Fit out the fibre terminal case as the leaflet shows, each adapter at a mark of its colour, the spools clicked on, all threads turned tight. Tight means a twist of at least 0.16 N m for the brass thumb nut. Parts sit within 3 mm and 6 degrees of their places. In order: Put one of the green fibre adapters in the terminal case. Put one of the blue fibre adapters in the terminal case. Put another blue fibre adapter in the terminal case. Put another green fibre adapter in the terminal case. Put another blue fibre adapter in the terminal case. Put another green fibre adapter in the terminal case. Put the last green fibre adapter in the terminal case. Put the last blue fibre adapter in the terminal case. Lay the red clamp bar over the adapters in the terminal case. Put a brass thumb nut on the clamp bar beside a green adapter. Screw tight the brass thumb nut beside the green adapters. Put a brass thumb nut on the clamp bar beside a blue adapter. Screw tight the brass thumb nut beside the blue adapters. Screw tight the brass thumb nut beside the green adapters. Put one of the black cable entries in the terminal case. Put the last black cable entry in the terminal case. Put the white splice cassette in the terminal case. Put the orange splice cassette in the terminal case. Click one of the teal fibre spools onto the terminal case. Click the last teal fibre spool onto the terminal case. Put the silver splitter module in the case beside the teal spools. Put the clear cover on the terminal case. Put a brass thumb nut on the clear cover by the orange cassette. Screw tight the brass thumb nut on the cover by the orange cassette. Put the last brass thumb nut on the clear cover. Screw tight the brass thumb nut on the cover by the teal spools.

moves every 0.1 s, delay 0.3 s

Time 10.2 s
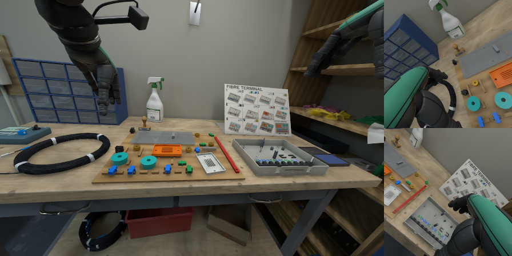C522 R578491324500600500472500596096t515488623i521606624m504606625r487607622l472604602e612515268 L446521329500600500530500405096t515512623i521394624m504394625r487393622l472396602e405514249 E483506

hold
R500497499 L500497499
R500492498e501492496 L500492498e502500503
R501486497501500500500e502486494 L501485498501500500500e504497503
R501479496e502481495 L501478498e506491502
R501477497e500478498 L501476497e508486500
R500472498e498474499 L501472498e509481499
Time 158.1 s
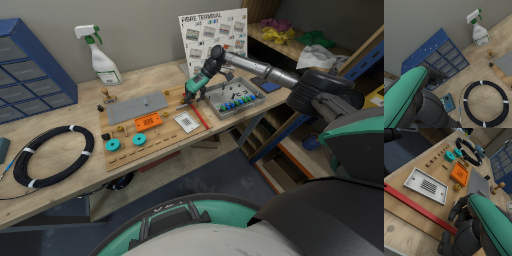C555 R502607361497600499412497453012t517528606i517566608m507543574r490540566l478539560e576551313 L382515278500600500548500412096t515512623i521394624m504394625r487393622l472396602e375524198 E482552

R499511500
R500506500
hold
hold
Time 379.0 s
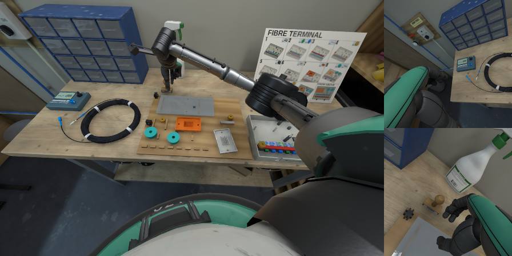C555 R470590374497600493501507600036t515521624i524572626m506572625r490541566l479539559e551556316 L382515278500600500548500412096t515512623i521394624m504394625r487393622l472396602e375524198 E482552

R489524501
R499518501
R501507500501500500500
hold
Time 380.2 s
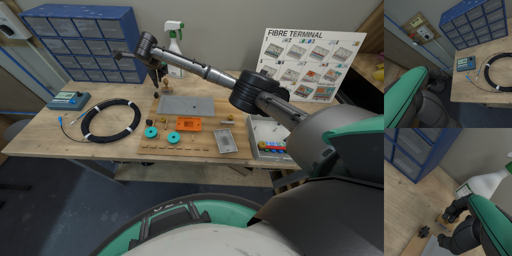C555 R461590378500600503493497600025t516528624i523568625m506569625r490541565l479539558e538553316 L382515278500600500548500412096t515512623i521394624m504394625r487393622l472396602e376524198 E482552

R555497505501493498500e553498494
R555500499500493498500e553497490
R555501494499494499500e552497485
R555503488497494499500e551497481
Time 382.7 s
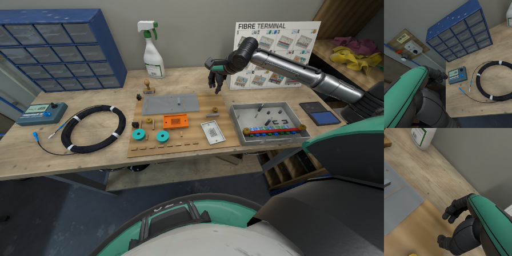C555 R525592371501600500468500595030t515524624i524569625m506569625r490541566l478539560e601548301 L382515278500600500548500412096t515512623i521394624m504394625r487393622l472396602e376524196 E482552

B491516437
B492513449
R500500500 B494509462
B497505477
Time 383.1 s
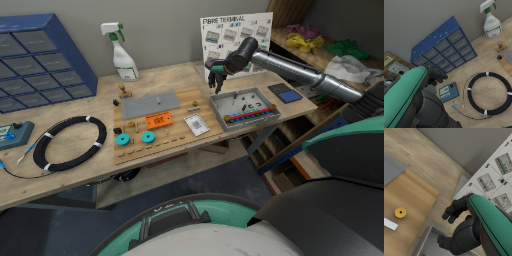C555 R525592371501600500468500595030t515524624i524569625m506569625r490541566l478539560e601548301 L382515278500600500548500412096t515512623i521394624m504394625r487393622l472396602e376524196 E482552

hold
hold
hold
hold
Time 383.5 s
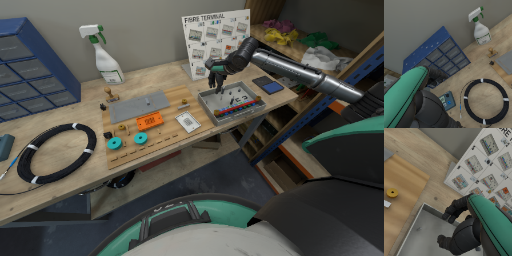C555 R525592371501600500468500595030t515524624i524569625m506569625r490541566l478539560e602548298 L382515278500600500548500412096t515512623i521394624m504394625r487393622l472396602e376524198 E482552

hold
R513500498500499500500
R528501497500497500500
R542502496500496500500
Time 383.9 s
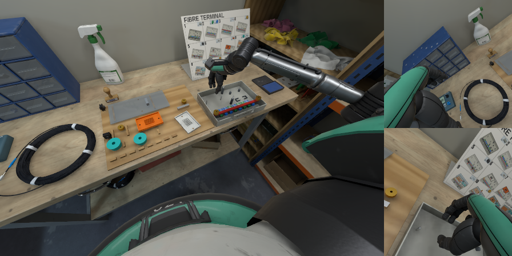C555 R525592371501600500468500595030t515524624i524569625m506569625r490541566l478539560e602548297 L382515278500600500548500412096t515512623i521394624m504394625r487393622l472396602e375524198 E482552

R547502495500495500500
R542502495500496500500
R532501496500497500500
R517500498
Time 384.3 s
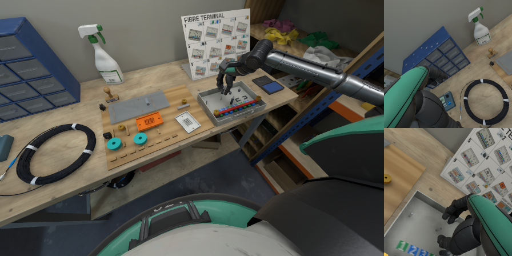C555 R538593370501600500463501593030t515524624i524569625m506569625r490541566l478539560e609544292 L382515278500600500548500412096t515512623i521394624m504394625r487393622l472396602e375524198 E482552

R506500500
hold
R500500500
hold
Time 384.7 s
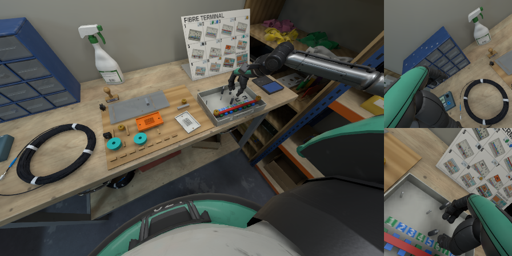C555 R549593369501600500460500592030t515524624i524569625m506569625r490541566l478539560e615537284 L382515278500600500548500412096t515512623i521394624m504394625r487393622l472396602e375524198 E482552

hold
hold
R501500499
hold
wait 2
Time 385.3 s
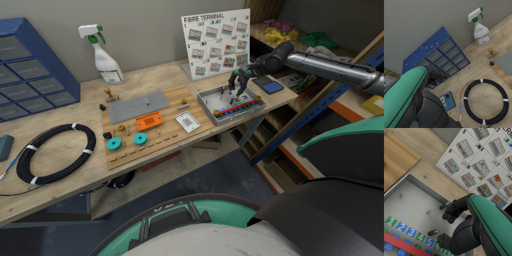C555 R549593369501600500460501592030t515524624i524569625m506569625r490541566l478539560e615537284 L382515278500600500548500412096t515512623i521394624m504394625r487393622l472396602e375524198 E482552

R500507499500499500500
R499514498500498500500t500501500
R499517498
R500516499i500499500
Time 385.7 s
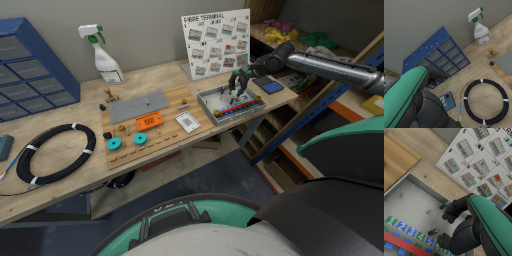C555 R549593369501600500460501592030t515524624i524569625m506569625r490541566l478539560e615537284 L382515278500600500548500412096t515512623i521394624m504394625r487393622l472396602e375524198 E482552

R500515499m500499500
R500514499
R500509500
R500503500
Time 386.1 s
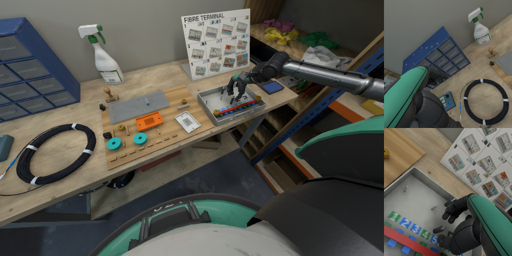C555 R549599368501600500458501591029t515525624i524569625m506569625r490541566l478539560e615538284 L382515278500600500548500412096t515512623i521394624m504394625r487393622l472396602e375524198 E482552

hold
Rt500503500i500497500m500498500
Rt500505500i500495500m500495500
Rt500505500i500495500
Rt500505500i500495500m500495500
